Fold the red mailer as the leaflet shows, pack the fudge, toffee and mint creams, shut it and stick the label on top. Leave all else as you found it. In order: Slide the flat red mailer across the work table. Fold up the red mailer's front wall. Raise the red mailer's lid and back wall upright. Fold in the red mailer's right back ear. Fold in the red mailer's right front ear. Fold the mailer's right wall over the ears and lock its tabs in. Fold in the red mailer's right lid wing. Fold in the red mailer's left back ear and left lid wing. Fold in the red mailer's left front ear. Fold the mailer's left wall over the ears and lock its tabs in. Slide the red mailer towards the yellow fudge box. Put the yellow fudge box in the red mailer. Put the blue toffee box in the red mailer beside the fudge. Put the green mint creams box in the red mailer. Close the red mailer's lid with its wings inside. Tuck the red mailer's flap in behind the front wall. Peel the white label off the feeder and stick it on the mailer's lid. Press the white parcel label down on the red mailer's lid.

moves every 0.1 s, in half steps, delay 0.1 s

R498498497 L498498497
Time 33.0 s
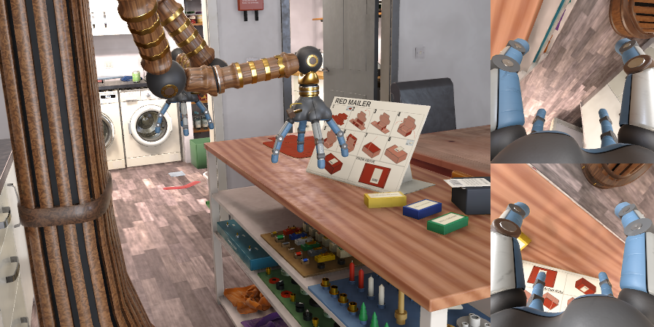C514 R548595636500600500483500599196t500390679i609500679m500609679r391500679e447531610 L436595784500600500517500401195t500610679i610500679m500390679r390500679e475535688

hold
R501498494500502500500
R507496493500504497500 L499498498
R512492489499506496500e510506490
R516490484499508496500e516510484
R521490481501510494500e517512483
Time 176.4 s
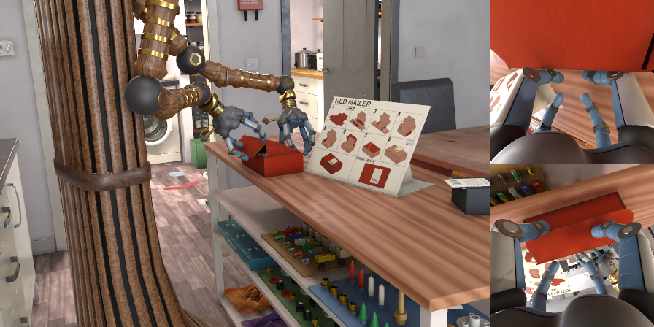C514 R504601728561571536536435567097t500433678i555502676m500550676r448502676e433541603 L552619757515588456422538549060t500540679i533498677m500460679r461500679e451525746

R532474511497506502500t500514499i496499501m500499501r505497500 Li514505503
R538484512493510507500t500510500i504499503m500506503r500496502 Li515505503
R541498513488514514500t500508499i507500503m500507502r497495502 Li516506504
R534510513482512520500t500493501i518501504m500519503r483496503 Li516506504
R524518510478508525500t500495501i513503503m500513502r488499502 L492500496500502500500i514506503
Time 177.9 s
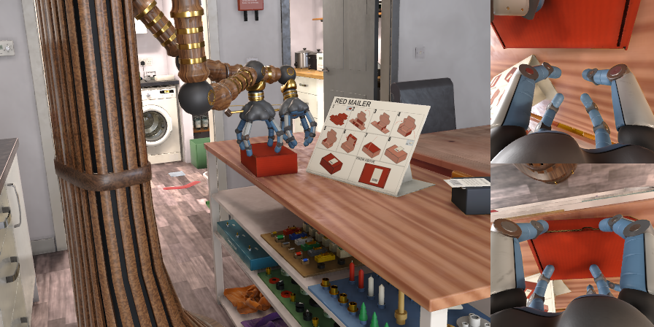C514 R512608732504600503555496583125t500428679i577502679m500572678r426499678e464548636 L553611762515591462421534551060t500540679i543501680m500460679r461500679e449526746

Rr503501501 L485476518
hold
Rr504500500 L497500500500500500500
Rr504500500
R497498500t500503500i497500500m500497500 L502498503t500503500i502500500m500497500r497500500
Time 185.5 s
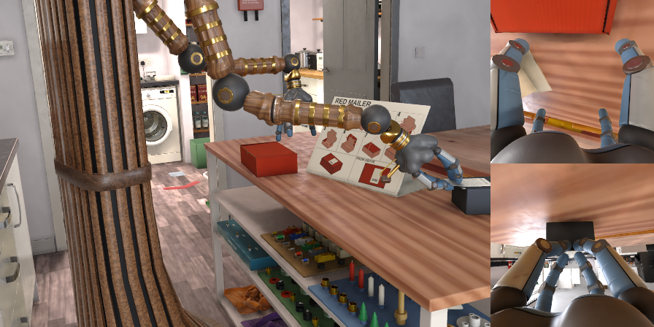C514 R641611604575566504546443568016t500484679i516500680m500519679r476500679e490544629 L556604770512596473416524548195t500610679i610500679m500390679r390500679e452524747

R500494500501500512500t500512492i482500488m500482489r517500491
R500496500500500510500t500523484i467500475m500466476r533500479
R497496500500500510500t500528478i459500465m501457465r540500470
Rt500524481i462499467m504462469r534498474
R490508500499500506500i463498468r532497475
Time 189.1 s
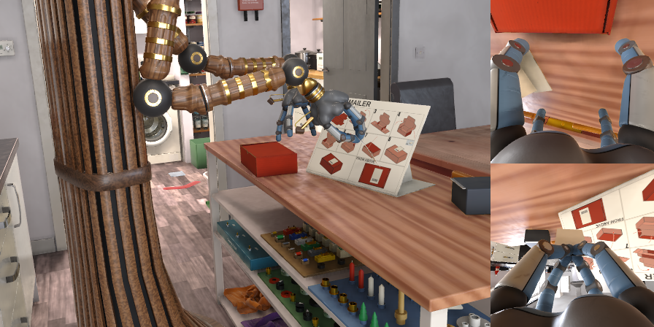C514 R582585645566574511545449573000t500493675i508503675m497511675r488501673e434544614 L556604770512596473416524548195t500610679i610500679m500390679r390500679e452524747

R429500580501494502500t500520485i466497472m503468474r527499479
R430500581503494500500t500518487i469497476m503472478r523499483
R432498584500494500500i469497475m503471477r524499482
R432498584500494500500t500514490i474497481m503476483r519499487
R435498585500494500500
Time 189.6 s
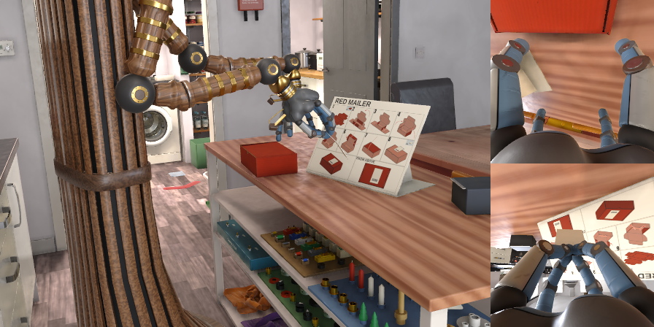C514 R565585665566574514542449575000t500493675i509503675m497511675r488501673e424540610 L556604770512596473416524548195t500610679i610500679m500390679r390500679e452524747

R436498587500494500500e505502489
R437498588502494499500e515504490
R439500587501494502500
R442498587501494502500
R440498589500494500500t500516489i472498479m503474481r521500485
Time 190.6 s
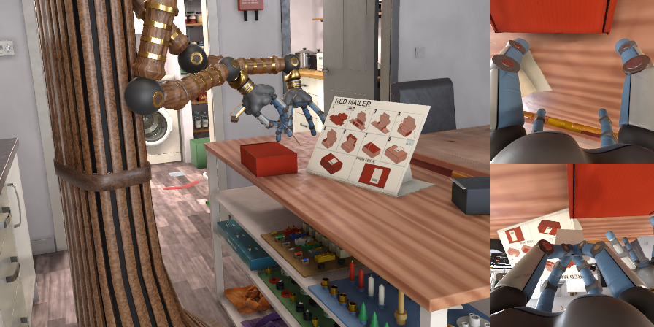C514 R533584714564574520534449579000t500492675i509502675m497511675r488501673e431543614 L556604770512596473416524548195t500610679i610500679m500390679r390500679e452524747

R461498569t500515490i474498481m503476483r519499487
R463498565501496502500
R467498560501494502500
R478500535500496500500t500516489i472498479m503474481r521499485
R492500510
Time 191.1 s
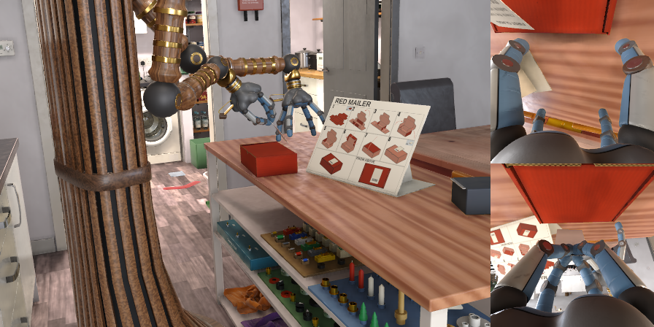C514 R520584737563574523531449580000t500492675i509502676m497511675r488501673e442546623 L556604770512596473416524548195t500610679i610500679m500390679r390500679e452524747

R499498498t500515490i474498481m503476483r519499487
hold
hold
hold
hold
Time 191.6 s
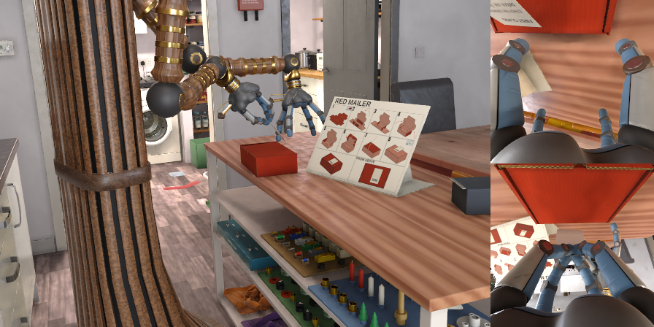C514 R520584738563574523530449580000t500492675i509502676m497511675r488500673e443546623 L556604770512596473416524548195t500610679i610500679m500390679r390500679e452524747

R500500497
hold
R499498498
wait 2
R497514500
R494528499
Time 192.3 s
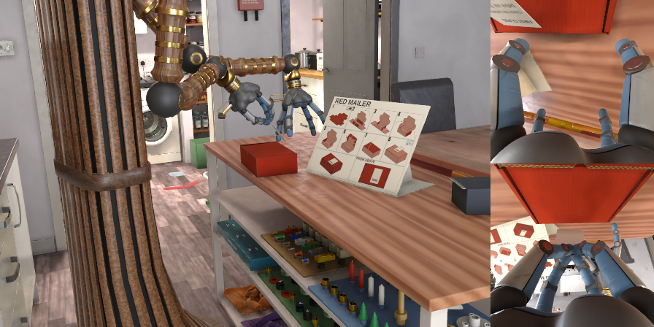C514 R520584738563574523530449580000t500492675i509502676m497511675r488500673e443546623 L556604770512596473416524548195t500610679i610500679m500390679r390500679e452524747

R490532497
R487532495
R482526495
R478522493
R477520494
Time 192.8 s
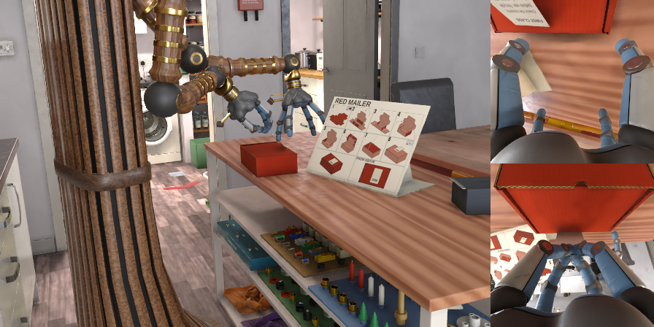C514 R518593738563574523530449580000t500492675i509502676m497511675r488500673e442546622 L556604770512596473416524548195t500610679i610500679m500390679r390500679e452524747

R477520494
R481522494
R484522494 L493500497
R485522496 L469504490
R485522496 L444510483
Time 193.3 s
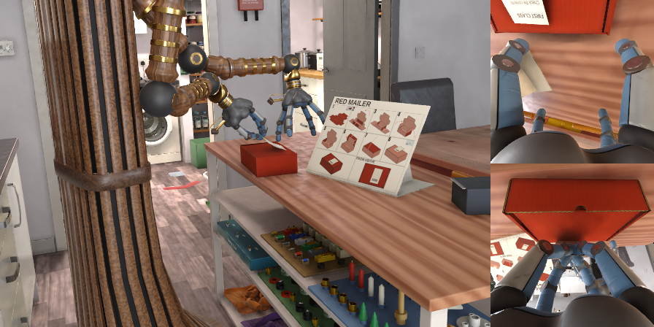C514 R512599737563574523530449580000t500492675i509502676m497511675r488500673e439545620 L556604770512596473416524548195t500610679i610500679m500390679r390500679e452525747

R487520495 L436514479
R489518495 L437518481
R492520496 L450518484
R493520497 L463516489
R497512500 L471518494
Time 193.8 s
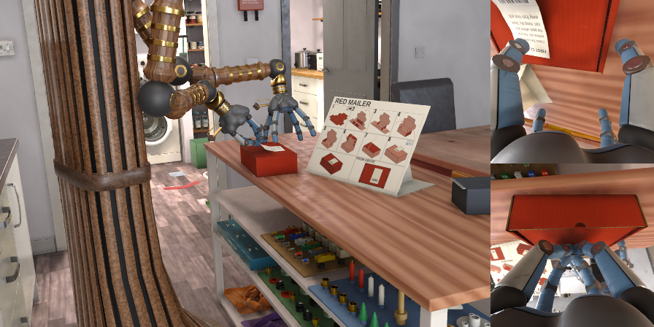C514 R509605736563574523530449580000t500492675i509502676m497511675r488500673e438545619 L540608765513596474416524548195t500610679i610500679m500390679r390500679e436535741

L474520494
L484518494
R498498497 L492514496
L495514496
L496514498
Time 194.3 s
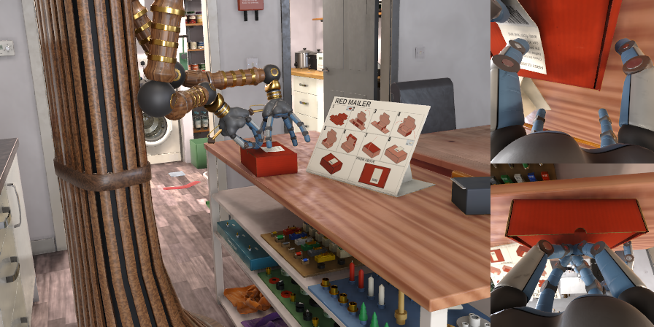C514 R509606736563574523530449580000t500492675i509502676m497511675r488500673e438545619 L535613764512596473416524548195t500610679i610500679m500390679r390500679e432537740

L497516500
Rt500517487i470498476m503472478r523499483 L496518498i498501501
Rt500520484i466498472m502469474r526499479 L498514497i496501502
Rt500517488i472498479m502474480r522500484 Li493502503
Rt500506496i490500494m501491494r508500495 L497506495506498498500
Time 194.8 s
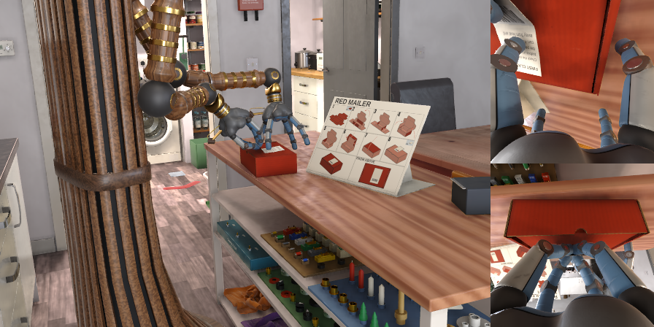C514 R509607736563574523530449581000t500492675i509502676m497510675r488500673e438545619 L535616764511595471415524547195t500610679i615498677m500390679r390500679e433537741

Rt500499500i501500500m500501500r499500500 Li491503504
Rt500499500i501500500m500502500r499500500 Li490503504
Rt500491501i509500501m501507501r491500502 Li490503504
Rt500485503i515500502m502513502r485500504 Li489503505
Rt500483503i515500502r486500504
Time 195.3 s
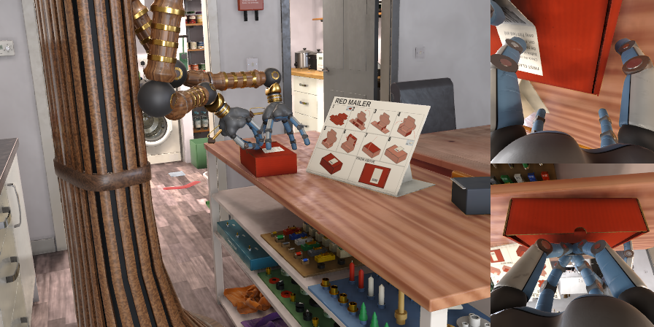C514 R509606736563574523530449580006t500489675i511500676m498514676r484500674e438545619 L535616764511595471415524547195t500610679i614499677m500390679r390500679e433537741

Rt500483505i515502504m501509502r492500503 L499506498i487503505
Rt500483505i515504505r498500501 Li485503505
Rt500487504i507501502r501500501 Li484504506
Rt500489504i502500501 Li483505506
R501502492498500501500t500500501i494500498m501495498r505500498 Li482506506
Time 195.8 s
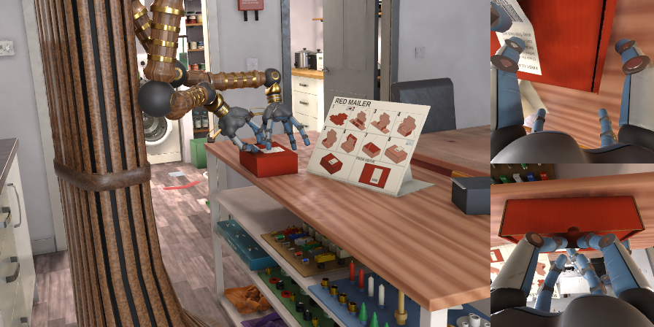C514 R509606736563574524530448580034t500473677i527500678m499526678r471500678e438545619 L535616764511595471415524546195t500610679i615498677m500390679r390500679e433537741

Rt500509497i484500493m501485493r513500493 Li480506506
Rt500516493i477500487m500477488r521500488 Li479507506
R500500497t500510495i486500492m500486492r513500493 Li479507506
Rt500503499i496497499m501503503r499500502 Li479507507
R493498500500500503500t500498502i501495502m500509506r491501506 Li478506507
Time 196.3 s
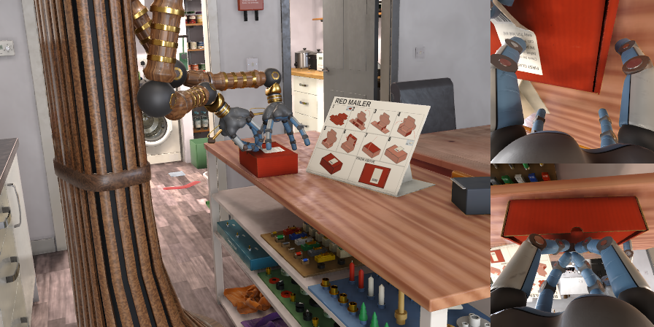C514 R509606735563574523530449580010t500480675i517503674m500509670r488499670e438545619 L535616763511595471415524546195t500610679i614499677m500390679r390500679e433537741

R489498498499500508500t500497502i504495503m500509506r490501506 Li477506507
R485496496497500510500t500497501i504497502m500507503r492500503 Li476506507
R481494494497500510500t500501500i501500500m500502501r498500501
R471494491497500510500t500501500i500502500m500501501r499500501e487498499 Li474505508
R466492487496500512500t500500501i500502501m500501501r499500501 Li473503508
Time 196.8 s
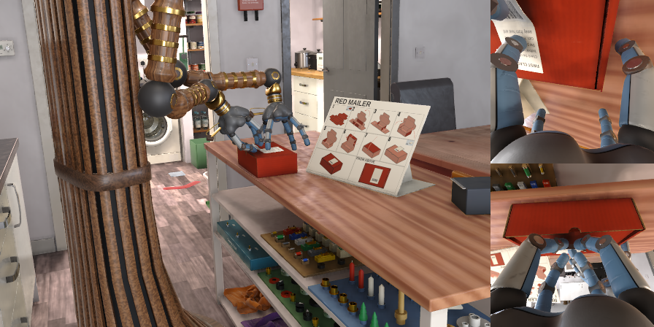C514 R508606736559578523533451581024t500477678i520498677m500520677r477500676e438545619 L535616763510595470415524546195t500610679i614502677m500390679r390500679e433537741

R462488485496500515500t500499500 Li471501509
R463482482496502515500
R469476470494506516500r500500501 Li470499509
R475470461495506518500 Li469498509
R486480470i501501501r500500501 Li469497509
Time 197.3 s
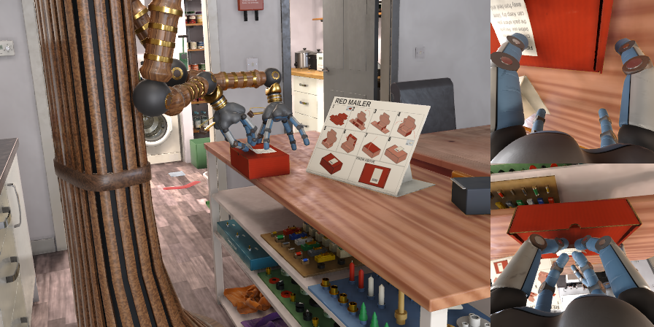C514 R499604731548585520540459582024t500477679i520500677m500521677r477500678e435544618 L534616764510595470415524547195t500610679i614505677m500390679r390500679e434536741

R491492487498502504500i501500501m500501501 Li469497508
Rt500496501i507498501m500507502r496500501 Li470497508
Rm500506501r496500500 Li471497507
R503500500i505500500r497500500 Li471497507
Rt500499500 Li471497507
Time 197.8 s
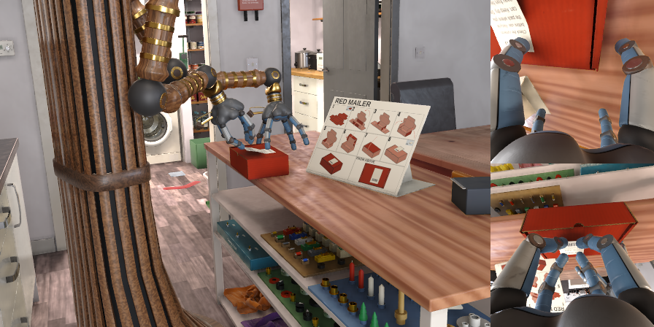C514 R497601728544588518543462582032t500474679i526500679m500525679r474500679e433544617 L534615764509595469415524547195t500610679i610502679m500390679r390500679e434536741

hold
L499498498500500500500i471497507
hold
Li480499504
Li486500503
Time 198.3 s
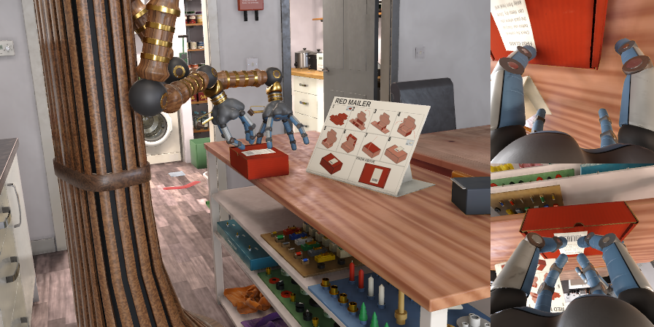C514 R498601728544588517544462582034t500473679i527500679m500527679r473500679e433544617 L534614764507594466415524547195t500610679i597498683m500390679r390500679e436535742

Li489500502
Li491501502
R499498498 L503510498511498492500i494501501
R499498498e510502498 L504518499516496488500i496502501
R498498497e512502496 L502520496518496490500i496502501
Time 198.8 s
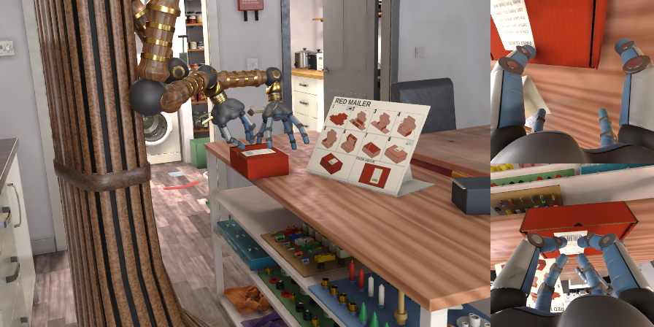C514 R498601728544588517543462582034t500473679i527500679m500527679r473500679e433544617 L535614764509594468415524547195t500610679i600499682m500390679r390500679e435536742

L500520493i494502502
Li493502503
R502498499 Li493503503
hold
hold
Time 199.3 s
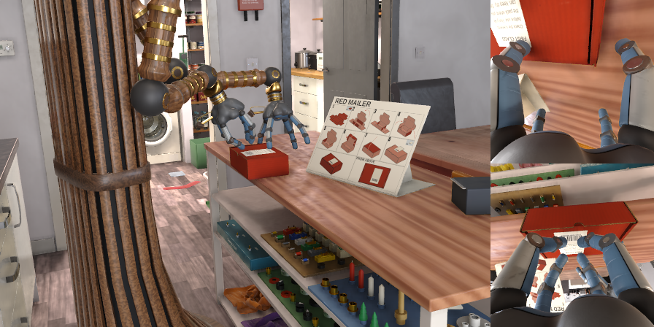C514 R497601728544588517544462582034t500473679i527500679m500527679r473500679e434544616 L535615765511595470416525547195t500610679i608499679m500390679r390500679e434536742

R499498496 Li493503503
R498498494
hold
hold
R480500499503500498500 L496502491
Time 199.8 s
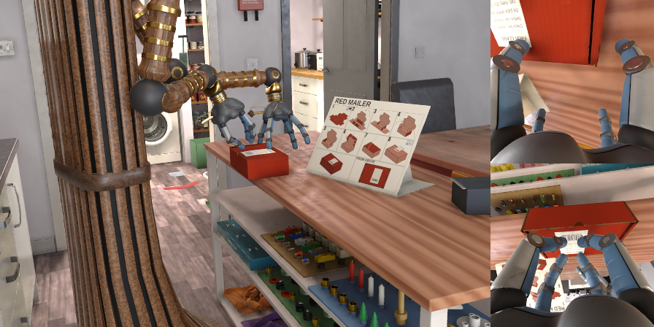C514 R498601727544588517544462582034t500473679i527500679m500527679r473500679e434544616 L536615765511595470415525547195t500610679i609499679m500390679r390500679e434536741

R457500498507498495500e494496475 L494488492
R440500498509496491500e499496464 L494480492i494503503
R437502498509496491500e493492466 L490478490508498494500
R443504496507498493500 L477480485505494497500i501501500
R453506496 L465484481503494498500i506498498
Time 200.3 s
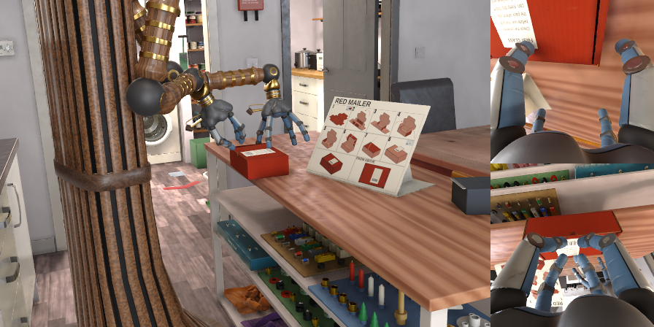C514 R488601728548585522540456580035t500473679i527500679m500527679r473500679e432543609 L535612764513596473415525547195t500610679i603502682m500390679r390500679e430539739

R465514495502500499500 L459496480502496499500i507498497
R475524493e506500488 L462506485500498500500
R480538492e511502492 L470516489
R484550494 L481520494
R493556497 L488520496
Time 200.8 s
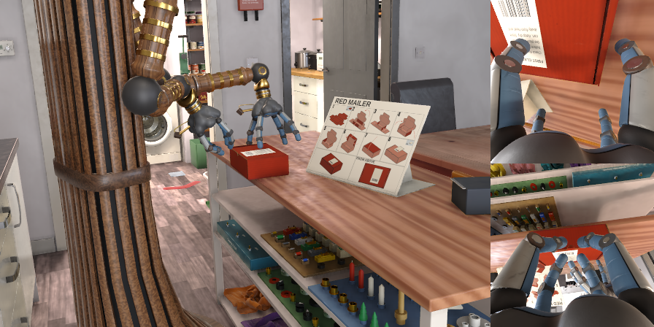C514 R478605727550583525539453579035t500473679i527500679m500527679r473500679e431542606 L526610760515596476414525544195t500610679i609501680m500390679r390500679e419543735

R502556499 L493516497
R508550501 L496516498
R511538502 L498518497
R508520501 L499506496
L498490494i497503501
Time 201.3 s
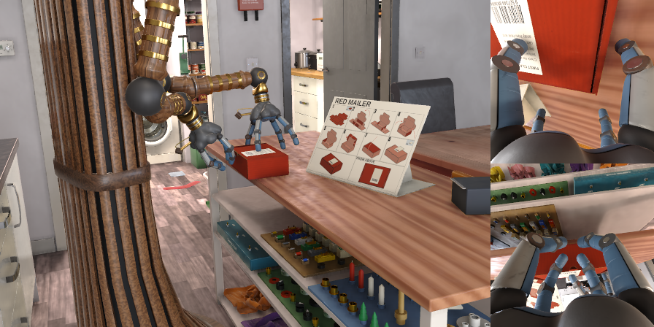C514 R478621727550583525539453580035t500473679i527500679m500527679r473500679e433542608 L524615760514595473414525544195t500610679i612498678m500390679r390500679e419543735

L501476494
L503468498i497502501
L502478499i499500500
R499500498 Li500499500
L500500500
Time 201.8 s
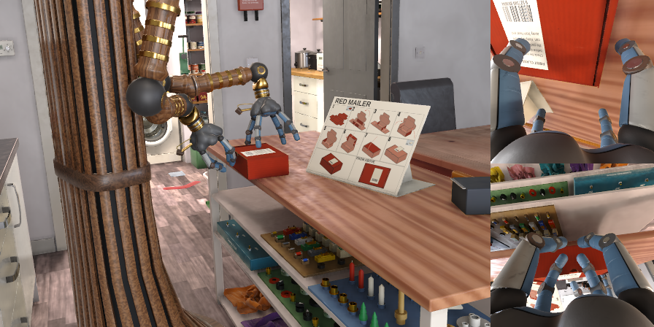C514 R479621727549583525539453579035t500473679i527500679m500527679r473500679e433543608 L524610759515596475414525544195t500610679i609501679m500390679r390500679e418543735

hold
hold
L499498498
L499498496
hold
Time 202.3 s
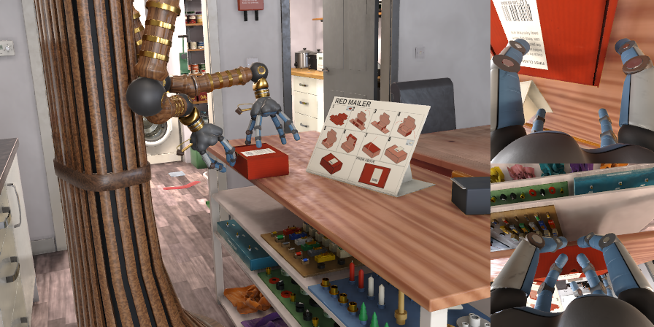C514 R479621727549583525539453579035t500473679i527500679m500527679r473500679e433543608 L524610759515596475414525545195t500610679i609500679m500390679r390500679e418543735

L500498497
hold
hold
hold
R514500502
R527500508
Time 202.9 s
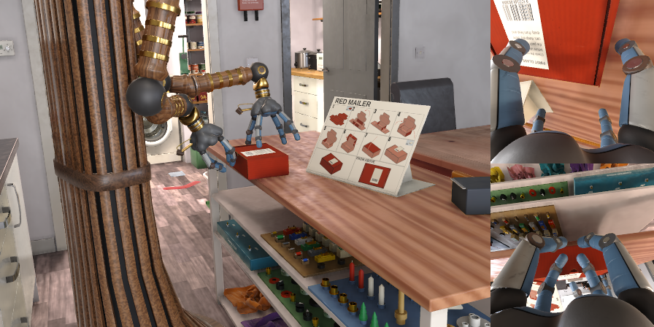C514 R479621727549583525539453579035t500473679i527500679m500527679r473500679e433543608 L525610759515596475414525545195t500610679i609500679m500390679r390500679e419543735

R533500509
R533500509
R533500509m499501500
R533500509
R533500509
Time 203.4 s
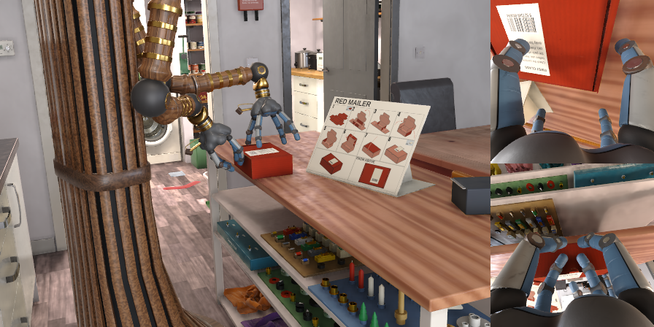C514 R487622729549583525539453580034t500473679i527500679m501526678r473500679e436544611 L525610759515596475414525545195t500610679i609500679m500390679r390500679e419543735

R526498506m499502501
R496492498
R469486490
R470490489
R487496495m500499500
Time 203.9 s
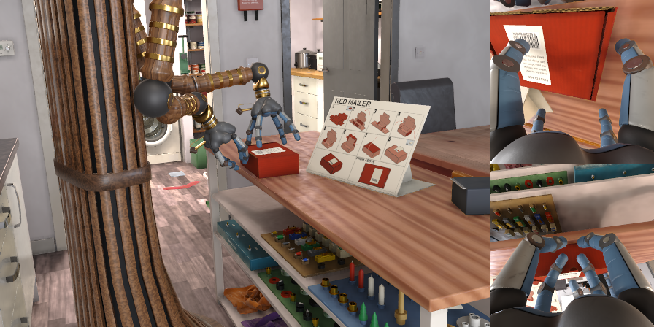C514 R491621730549583525539453580035t500473679i527500679m500528679r473500679e436544611 L525610759515596475414525545195t500610679i609500679m500390679r390500679e419543735

hold
hold
hold
hold
hold
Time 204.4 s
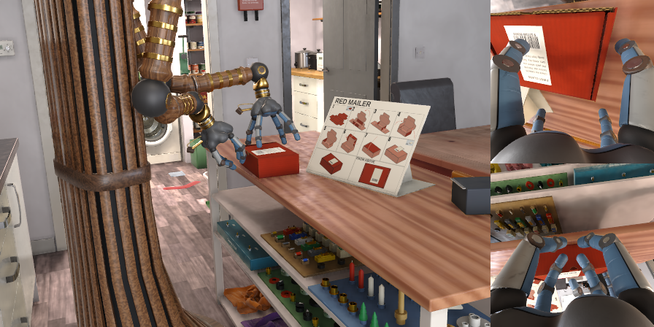C514 R488620729549583525539453579035t500473679i527500679m500527679r473500679e436544611 L525610759515596475414525545195t500610679i609500679m500390679r390500679e419543735

R497500500
hold
hold
hold
L488508496
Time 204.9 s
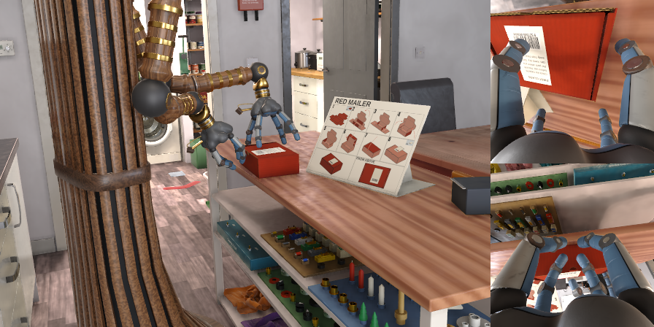C514 R488620730549583525539453579035t500473679i527500679m500527679r473500679e436544611 L525610759515596475414525545195t500610679i609500679m500390679r390500679e419543735

L480516492
L484518494
L490514497
L496512498
L499512498
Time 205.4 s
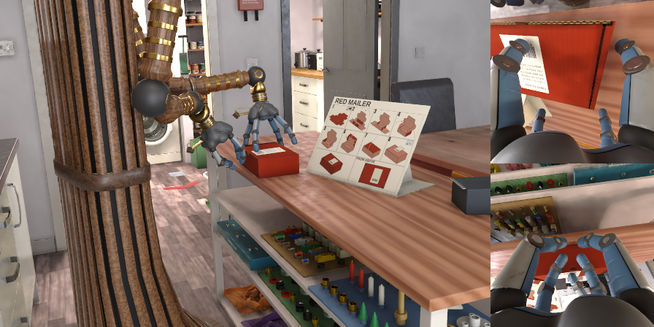C514 R488620729549583525539453579035t500473679i527500679m500527679r473500679e436544611 L522613758515596475414525545195t500610679i609500679m500390679r390500679e416544734

L499514498
L498516497
R499498498
L497510495
Li496502502
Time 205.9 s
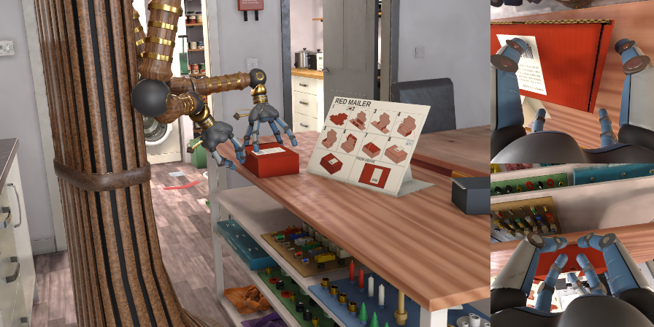C514 R488620730549583525539453580035t500473679i527500679m500527679r473500679e436544611 L522615759514595473414525544195t500610679i613498677m500390679r390500679e417543735

Li495503503
R498496494t500497500i503500500m500503500r497500500 L497504495
R492484474t500492500i508500500m500509500r492500500 L497492495i494503503
R486470449500500503500t500487500i513500500m500514500r487500500 L498478494i494503502
R490458431499500506500t500486500i515500500m500515500r485500500 L498464494i495503502
R501450421499500506500 L499454498i499500500
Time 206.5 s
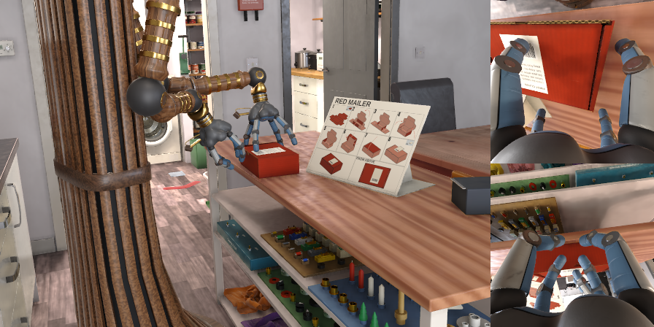C514 R486617724548584525539454580051t500465679i534500678m500535679r466500679e432542606 L522613758514596474414525544195t500610679i608501680m500390679r390500679e417544734

R513444418496500505500 L503444508i502499499
R524440419496500505500 L507432520i503498499
R531438422496500505500 L510426532
R533440428495500506500 L510426539
R529450440495500506500 L511436536
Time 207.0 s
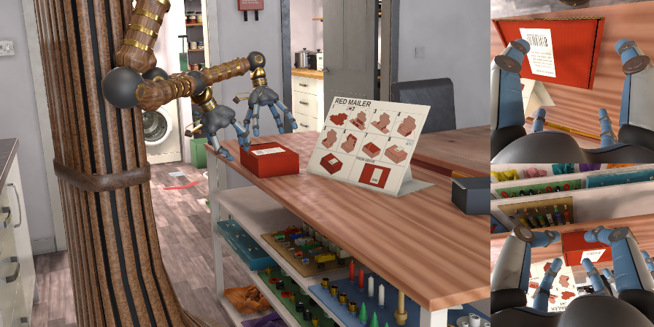C514 R489603705543587524541457581070t500455679i545500678m500545679r455500679e422534589 L523599761515596476414525544195t500610679i609500679m500390679r390500679e419543736

R524460454496500505500 L507452527
R513478474 L502472516
hold
hold
hold
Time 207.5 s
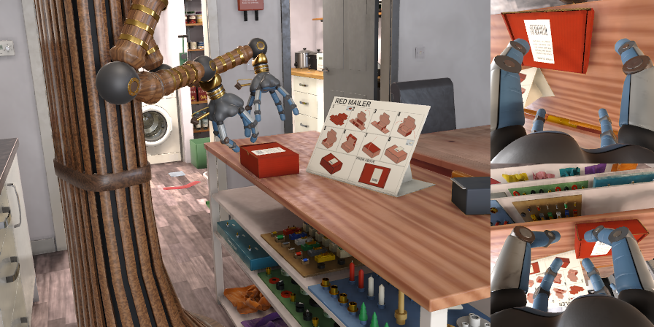C514 R495593692539590522542462582070t500455679i545500678m500545679r455500679e420531585 L525586769515596475414525545195t500610679i610500679m500390679r390500679e424541739

hold
hold
R499498498
L499498498
hold
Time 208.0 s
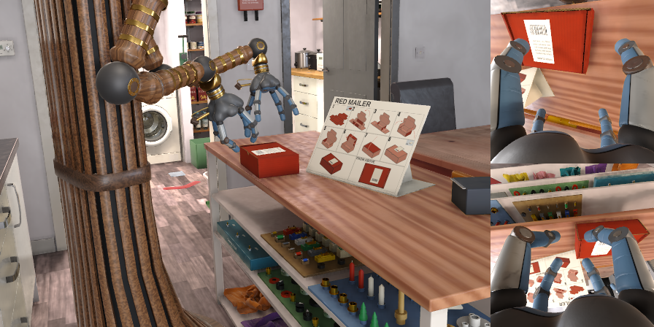C514 R495593692539589521542462582070t500455679i545500679m500545679r455500679e420531585 L525586769515596476414525545195t500610679i610500679m500390679r390500679e424541739

hold
hold
hold
hold
hold
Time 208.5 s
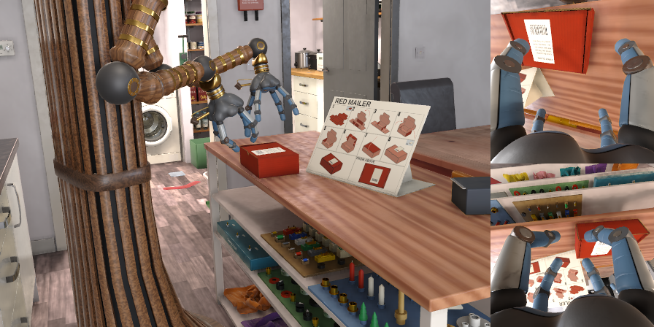C514 R495593692539589521542462582070t500455679i545500679m500545679r455500679e420531585 L525586768515596476414525545195t500610679i610500679m500390679r390500679e424541739

done
